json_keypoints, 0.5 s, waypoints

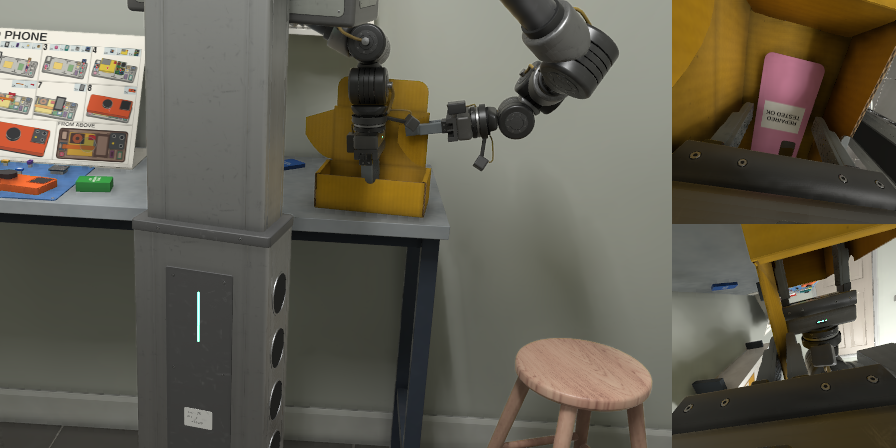R 444 -200 151, -9 98 -20, -100 -9 0, 8. L 381 -137 35, 2 -8 -100, -100 -6 -2, 77. Base. Camera -1236 -452 495, 92 22 -31, 25 -97 5
{"right": {"points": [455.2, -317.5, 175.1, 458.1, -199.1, 151.5, 430.1, -201.7, 151.4]}, "left": {"points": [378.1, -126.9, 154.6, 332.5, -139.8, 34.3, 429.1, -134.2, 35.9]}, "base": [0.0, 0.0, 0.000]}

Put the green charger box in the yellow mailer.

{"right": {"points": [455.1, -317.4, 175.3, 454.2, -199.3, 151.7, 434.1, -201.2, 151.7]}, "left": {"points": [370.0, -72.0, 237.4, 324.4, -84.9, 117.0, 421.0, -79.2, 118.7]}, "base": [0.1, 0.0, 0.000]}
